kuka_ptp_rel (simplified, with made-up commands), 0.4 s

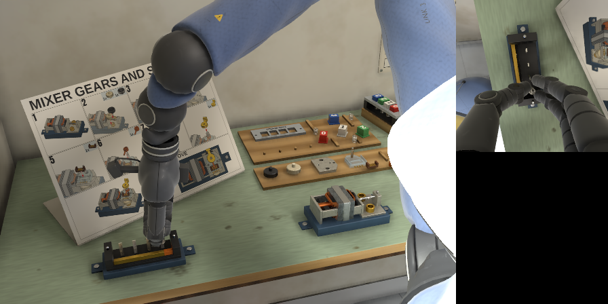R joints -16 135 27 135 -58 21 -129, 570 -347 61, 17 -3 -98, 35 -93 8, 2, tips 0 -13 177, 15 9 177, -15 15 180. Torso joints 360. Base. Camera 184 333 662, 29 -82 -50, -95 -31 -5

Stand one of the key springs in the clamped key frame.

GRIP(19.1)
SET_thumb({thumb_x 0.0, thumb_y -9.6, thumb_z -0.8})
SET_index({index_x 0.0, index_y 9.4, index_z 0.0})
SET_middle({middle_x 0.0, middle_y 6.2, middle_z -0.9})
